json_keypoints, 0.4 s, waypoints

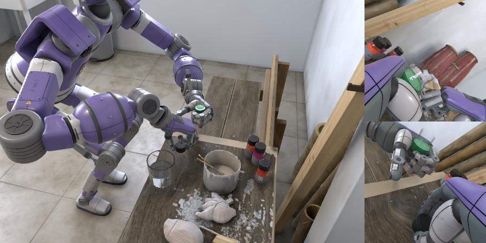R 489 -220 281, 0 0 -100, 84 54 0, 26, tips 15 26 124, 24 67 125, 6 67 125, -10 40 61. L 508 -160 331, -26 -97 0, -97 26 0, 30, tips 15 12 123, 20 -33 74, 5 -32 74, -9 -28 69. Camera 677 -895 942, -20 75 -63, 97 26 0
{"right": {"points": [488.8, -219.4, 400.6, 470.0, -232.4, 280.7, 508.4, -207.6, 280.6], "thumb": [15.1, 26.5, 123.9], "index": [24.2, 66.9, 125.5], "middle": [6.2, 67.4, 125.5], "ring": [-10.0, 40.4, 61.0]}, "left": {"points": [539.1, -44.2, 331.1, 484.1, -153.7, 331.1, 532.3, -166.6, 331.1], "thumb": [15.2, 12.2, 123.0], "index": [19.8, -33.2, 74.5], "middle": [5.2, -32.1, 73.6], "ring": [-9.4, -28.2, 68.6]}}

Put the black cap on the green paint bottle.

{"right": {"points": [492.7, -209.2, 491.3, 484.5, -222.5, 371.3, 501.0, -196.6, 371.2], "thumb": [16.2, 43.1, 119.5], "index": [22.9, 58.2, 123.3], "middle": [6.0, 59.2, 122.8], "ring": [-10.0, 40.9, 58.3]}, "left": {"points": [539.1, -44.2, 331.4, 483.6, -153.6, 331.1, 532.9, -166.7, 331.1], "thumb": [15.1, 12.0, 123.1], "index": [20.1, -34.4, 70.2], "middle": [5.3, -33.8, 69.6], "ring": [-9.5, -30.0, 65.1]}}
